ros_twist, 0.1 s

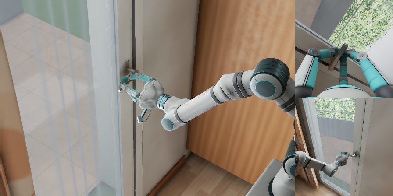R 759 24 1052, 100 0 0, 0 14 99, 9, tips 0 -29 178, 6 2 177, -7 2 177. Camera -197 1170 2302, 44 -60 -67, -80 -60 1

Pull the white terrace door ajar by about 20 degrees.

twist: {linear: {x: -0.005, y: 0.001, z: -0.001}, angular: {x: -0.05, y: -0.03, z: -0.01}}
gripper: {position: 0.022}
thumb: {thumb_x: 0.000, thumb_y: 0.000, thumb_z: 0.000}
index: {index_x: 0.000, index_y: 0.000, index_z: 0.000}
middle: {middle_x: 0.000, middle_y: 0.000, middle_z: 0.000}
